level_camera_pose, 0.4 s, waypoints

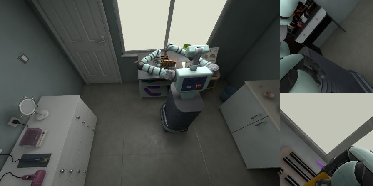R 310 1015 1369, -7 99 11, -3 -11 99, 1, tips 13 32 104, 18 45 106, 4 45 105. L 189 1044 1072, 6 100 -1, -13 2 99, 18, tips 14 -18 91, 14 -61 92, 5 -37 62. Base. Camera 1996, -3 82 57, 100 4 0
R578754592493599511497489599001t500500500i500500500m500500500 L547761518506600499487502599018t500500500i500500500m500500500 B500500500

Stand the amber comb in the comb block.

R578754592493599511497489599011t500494500i500508499m500507500 L547761518506600499488502599019i499501500m500500499
